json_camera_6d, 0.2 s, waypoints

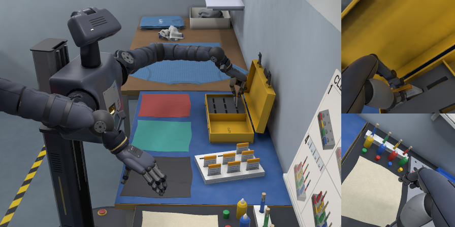R -78 202 1164, 1 88 48, 97 11 -22, 96, tips 15 -12 123, 21 106 124, 4 106 125, -13 107 122, -28 104 102. L 317 -92 1923, 2 88 48, -100 2 0, 2, tips 14 -36 125, 23 -51 126, 6 -55 125, -10 -43 55, -22 -42 51. Base. Camera 946, -1 -88 -48
{"right": {"position": [-0.078, 0.202, 1.164], "rotation": [0.248, -0.469, 0.848, 0.969, 0.108, -0.223], "gripper": 0.096, "thumb": [0.015, -0.012, 0.123], "index": [0.021, 0.106, 0.124], "middle": [0.004, 0.106, 0.125], "ring": [-0.013, 0.107, 0.122], "little": [-0.028, 0.104, 0.102]}, "left": {"position": [0.317, -0.092, 1.923], "rotation": [0.010, 0.483, -0.876, -1.000, 0.021, 0.000], "gripper": 0.002, "thumb": [0.014, -0.036, 0.125], "index": [0.023, -0.051, 0.126], "middle": [0.006, -0.055, 0.125], "ring": [-0.010, -0.043, 0.055], "little": [-0.022, -0.042, 0.051]}, "base": [0.000, 0.000, 0.000]}

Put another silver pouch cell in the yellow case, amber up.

{"right": {"position": [-0.078, 0.202, 1.164], "rotation": [0.248, -0.469, 0.848, 0.969, 0.108, -0.224], "gripper": 0.096, "thumb": [0.015, -0.012, 0.123], "index": [0.021, 0.106, 0.124], "middle": [0.004, 0.106, 0.125], "ring": [-0.013, 0.107, 0.122], "little": [-0.028, 0.104, 0.102]}, "left": {"position": [0.317, -0.092, 1.923], "rotation": [0.027, 0.482, -0.875, -0.999, 0.029, -0.015], "gripper": 0.000, "thumb": [0.019, -0.053, 0.120], "index": [0.022, -0.046, 0.123], "middle": [0.006, -0.050, 0.123], "ring": [-0.010, -0.043, 0.056], "little": [-0.021, -0.041, 0.051]}, "base": [0.000, 0.000, 0.000]}
